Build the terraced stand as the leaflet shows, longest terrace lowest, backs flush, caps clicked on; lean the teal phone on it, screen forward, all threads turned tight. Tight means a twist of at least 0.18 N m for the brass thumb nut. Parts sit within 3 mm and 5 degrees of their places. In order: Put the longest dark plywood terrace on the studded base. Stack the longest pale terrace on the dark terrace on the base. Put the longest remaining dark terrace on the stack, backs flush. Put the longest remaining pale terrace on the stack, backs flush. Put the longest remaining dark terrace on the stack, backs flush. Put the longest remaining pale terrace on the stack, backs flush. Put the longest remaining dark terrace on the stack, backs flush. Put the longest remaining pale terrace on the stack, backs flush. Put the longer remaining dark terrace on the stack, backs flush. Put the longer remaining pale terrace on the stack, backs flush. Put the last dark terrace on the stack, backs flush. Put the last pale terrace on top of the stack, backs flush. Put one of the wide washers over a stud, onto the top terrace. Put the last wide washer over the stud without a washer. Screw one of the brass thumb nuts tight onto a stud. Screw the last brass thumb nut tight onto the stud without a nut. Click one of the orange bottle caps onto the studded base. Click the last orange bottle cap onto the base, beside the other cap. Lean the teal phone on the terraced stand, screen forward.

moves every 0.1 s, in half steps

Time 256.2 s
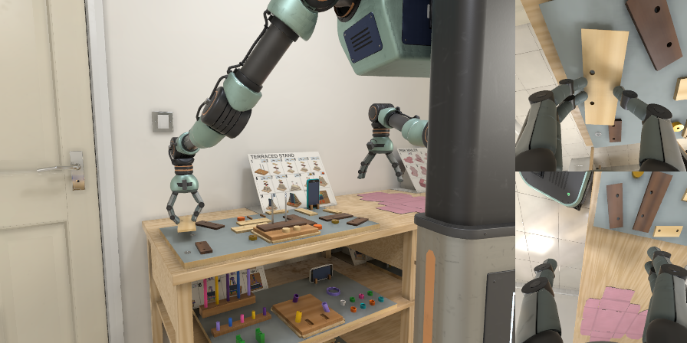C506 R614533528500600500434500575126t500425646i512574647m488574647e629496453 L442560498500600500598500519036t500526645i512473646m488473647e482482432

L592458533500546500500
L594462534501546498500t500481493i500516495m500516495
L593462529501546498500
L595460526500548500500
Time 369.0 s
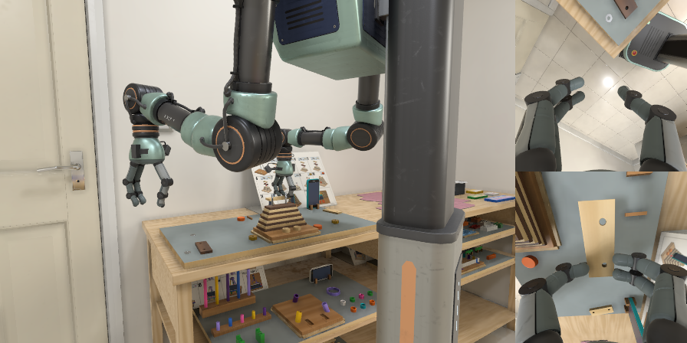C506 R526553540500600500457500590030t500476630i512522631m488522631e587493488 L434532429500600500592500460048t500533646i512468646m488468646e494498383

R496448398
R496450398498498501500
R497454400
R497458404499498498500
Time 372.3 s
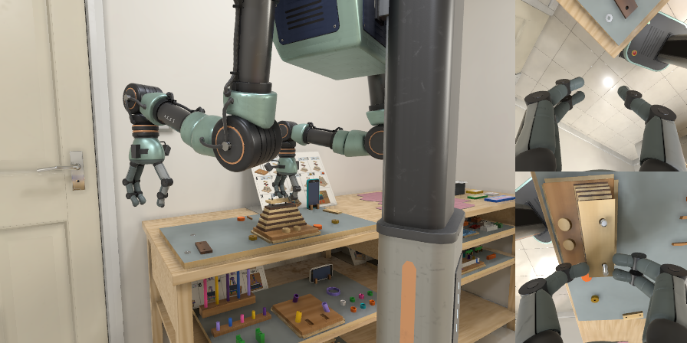C506 R525550506500600500455499589030t500476630i512522631m488522631e589499459 L434532429500600500592500460048t500533646i512468646m488468646e494498383

R501514497
hold
Rt500512494i500490496m500490495
Rt500504498i500496499m500496499
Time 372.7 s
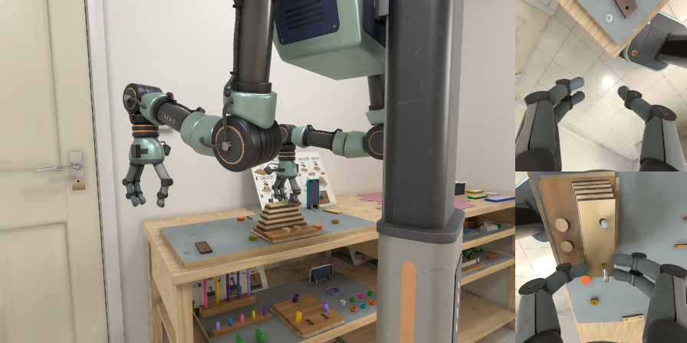C506 R525551506500600501454499589030t500476630i512522631m488522631e588499458 L434532429500600500592500460048t500533646i512468646m488468646e494498383

Rt500499500i500501500m500501500
Rt500498500i500502500m500502500
Rt500496500i500504500m500504500
Rt500495500i500505500m500505500
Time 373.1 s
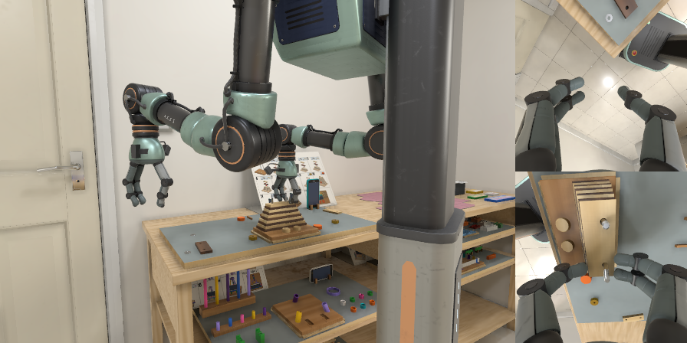C506 R525552506500600501454499589035t500473630i512525631m488525631e588499458 L434532429500600500592500460048t500533646i512468646m488468646e494498383

Rt500497500
Rm500502500
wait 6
R501500502
hold
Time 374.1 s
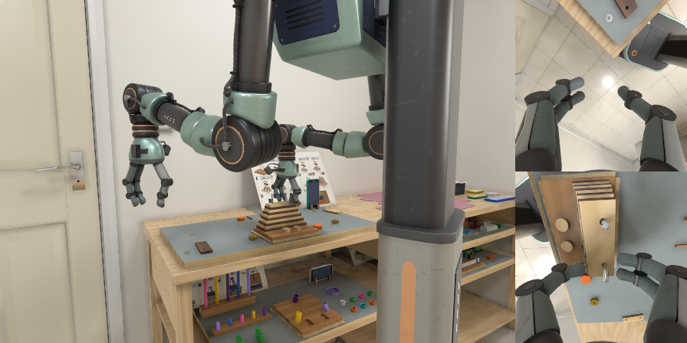C506 R525552506500600501454499589040t500471630i512528631m488528631e588499458 L434532429500600500592500460048t500533646i512468646m488468646e494498383

hold
hold
R502472499
R502448499
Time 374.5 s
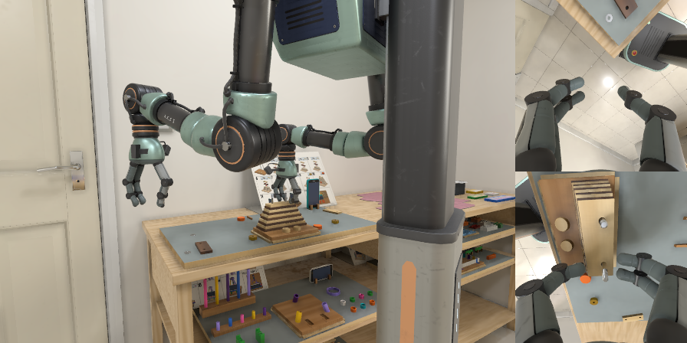C506 R525550506500600501454499589040t500471630i512528631m488528631e588499459 L434532429500600500592500460048t500533646i512468646m488468646e494498383

R499434506500490500500
R496436512499476498500t500502500i500499500m500499500
R493452514499456498500
R494472513499438498500
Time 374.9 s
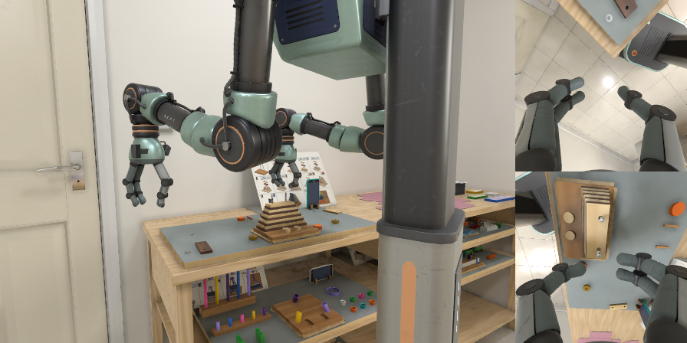C506 R524538509500600501439500580038t500472630i512527631m488527631e587499464 L434532429500600500592500460048t500533646i512468646m488468646e494498383

R494482513500428500500i500499500
R494484513500426500500
R494484513500426500500
R494484513500428500500
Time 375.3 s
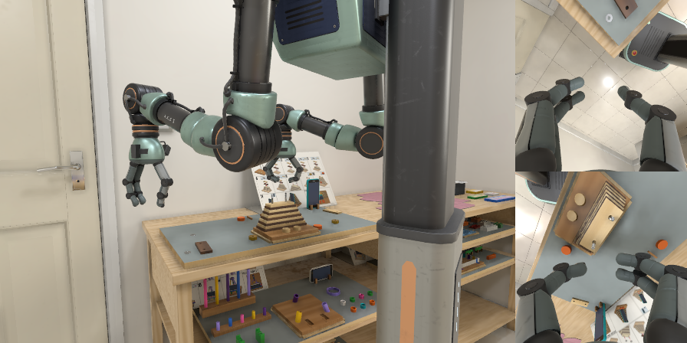C506 R522534512500600500407500538037t500473630i512527631m488527631e586498469 L434532429500600500592500460048t500533646i512468646m488468646e494498383

R494484513500426500500
R494486513499430498500
R498492508499456498500
R499496503500484500500
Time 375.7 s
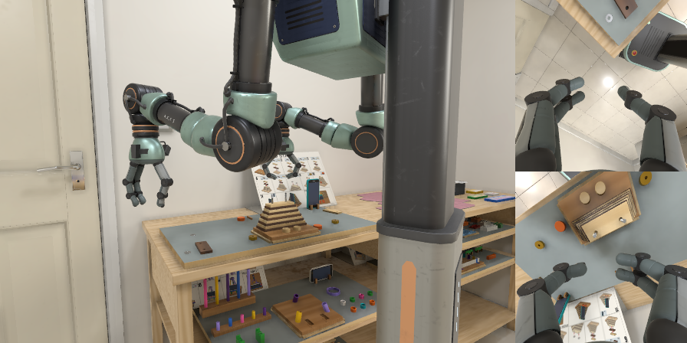C506 R521532515501600500400500493037t500473630i512527631m488527631e584498473 L434532429500600500592500460048t500533646i512468646m488468646e494498383

hold
hold
B500501501
B501509510
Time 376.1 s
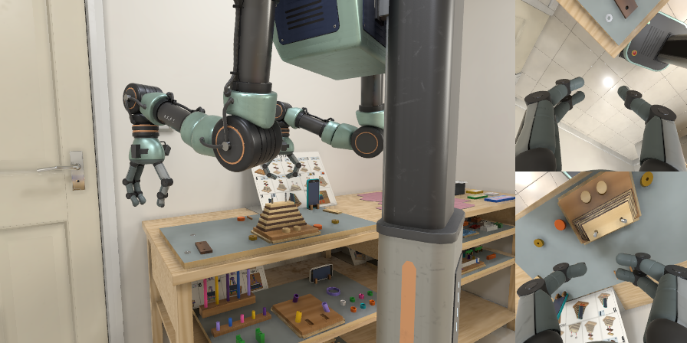C506 R521532515500600500400500492037t500473630i512527631m488527631e584498473 L434532429500600500592500460048t500533646i512468646m488468646e494498383

B504523525
B506538542
B506550555
B506555560
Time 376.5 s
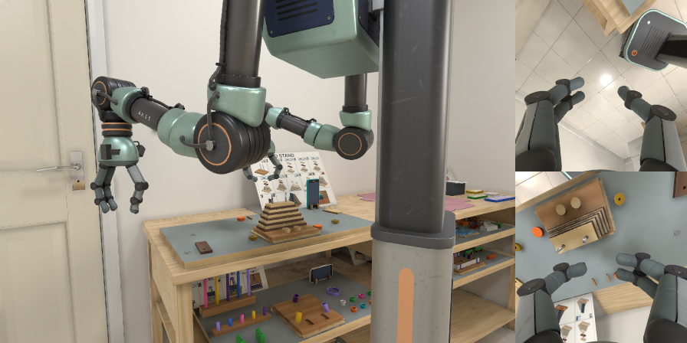C506 R499532502500600500402500481037t500473630i512527631m488527631e565498466 L422532407500600499595500470048t500533646i512468646m488468646e486498367

B507554559
B506544549
B504531536
B501514517
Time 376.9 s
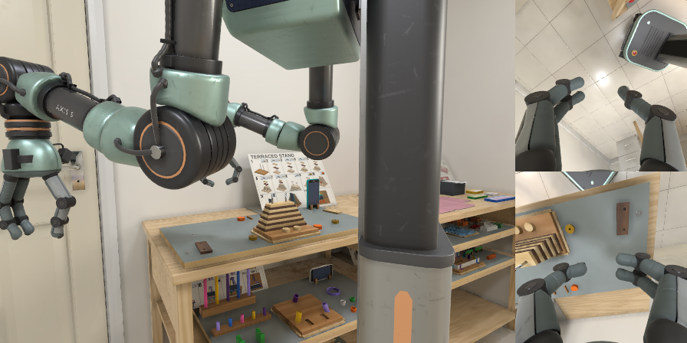C506 R469531477501600501406501467037t500473630i512527631m488527631e542498454 L407532372501600500599499485048t500533646i512468646m488468646e478498345

hold
hold
hold
hold
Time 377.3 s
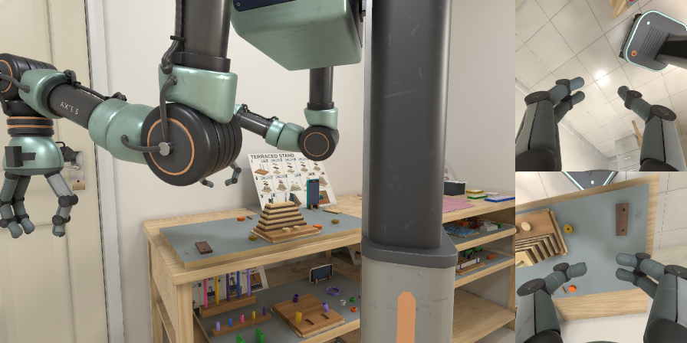C506 R470532478500600500406500466037t500473630i512527631m488527631e541498454 L408532373500600499599500485048t500533646i512468646m488468646e478498344

hold
hold
hold
hold
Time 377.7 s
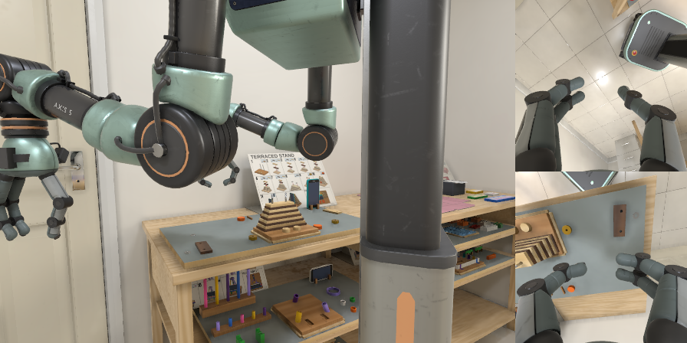C506 R469532477500600500406500466037t500473630i512527631m488527631e541498453 L407532371500600500599500485048t500533646i512468646m488468646e478498343

hold
hold
R494518487
R486540477
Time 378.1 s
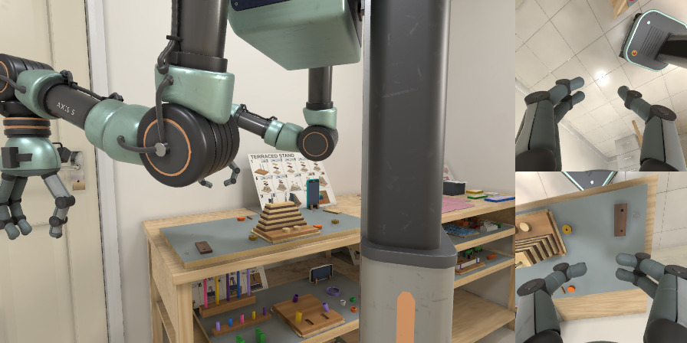C506 R469533477500600500406500466037t500473630i512527631m488527631e540498452 L408532372500600500599500485048t500533646i512468646m488468646e478498344

R481562468500498500500
R478576463
R476588457
R474590458
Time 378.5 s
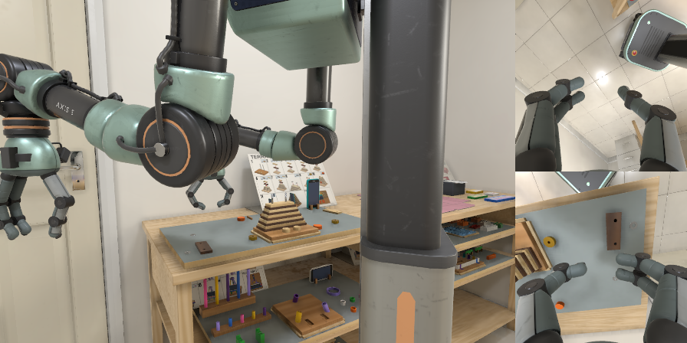C506 R464550469501600500406501465037t500473630i512527631m488527631e536500438 L407532372500600500599500485048t500533646i512468646m488468646e478498344

R478584463501498502500
R481578468
R489560480
R495542491
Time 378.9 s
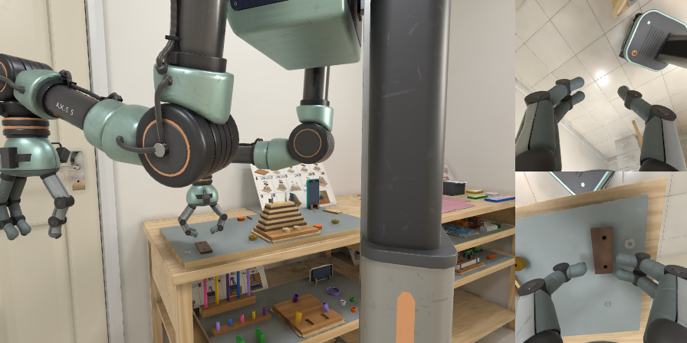C506 R460566463500600500406500465037t500473630i512527631m488527631e532500431 L407532372500600500599500485048t500533646i512468646m488468646e478498344

R499520498
hold
R502498499
hold
R502500499
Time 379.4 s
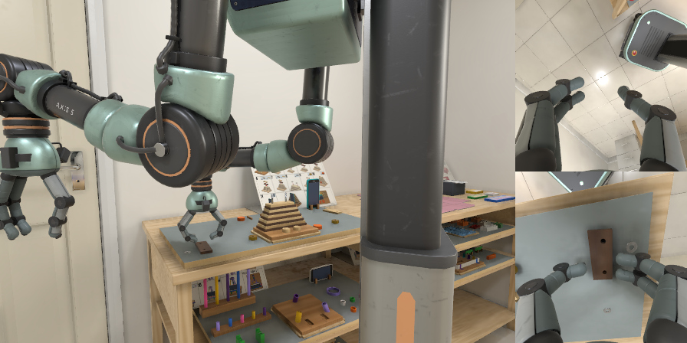C506 R459569463500600500406500465037t500473630i512527631m488527631e532500431 L407532372500600500599500485048t500533646i512468646m488468646e478498344

R502508499
R501516497
R501520497500498500500
R502518499
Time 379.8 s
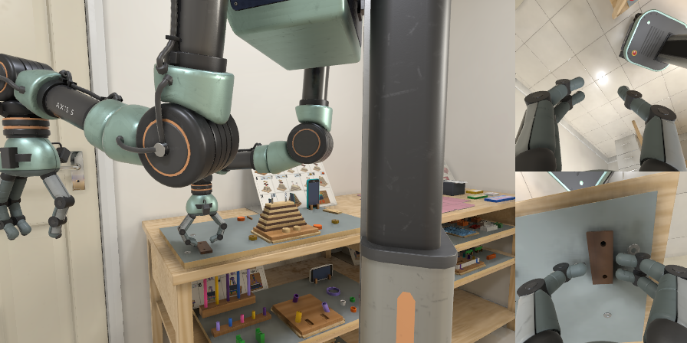C506 R459572463500600500407500464037t500473630i512527631m488527631e531500431 L407532372500600500599500485048t500533646i512468646m488468646e478498344

R502514499
R502510499
hold
R502500499
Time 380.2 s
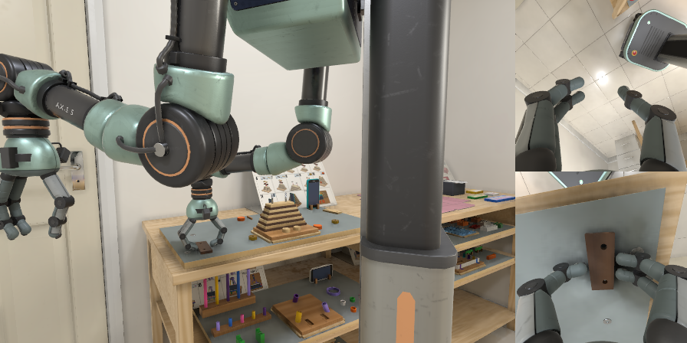C506 R459575463500600500407500464037t500473630i512527631m488527631e531500432 L407532372500600500599500485048t500533646i512468646m488468646e478498344

Rt500503500i500495500m500496500
Rt500504500m500495500
Rt500504500i500495500m500495500
Rt500501500i500498500m500495500
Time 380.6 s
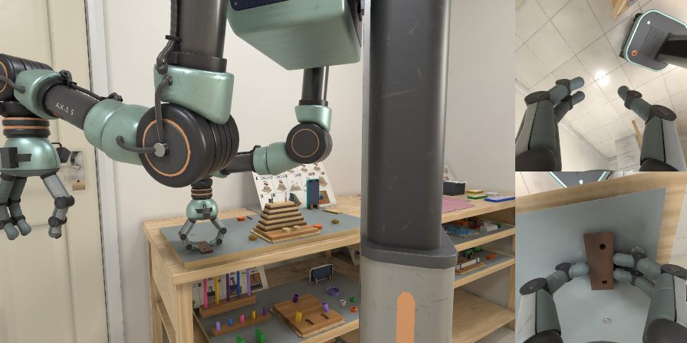C506 R459575463500600500407500464030t500475630i512523631m488523631e531500432 L407532372500600500599500485048t500533646i512468646m488468646e478498344

Rt500501499i500497499m500498499
Rt500507496i500493497m500494497
R502500499t500513493i500489495m500490495
Ri500489495m500490495
Rt500513494i500489496m500490496
Rm500489496
Rt500514493i500488495
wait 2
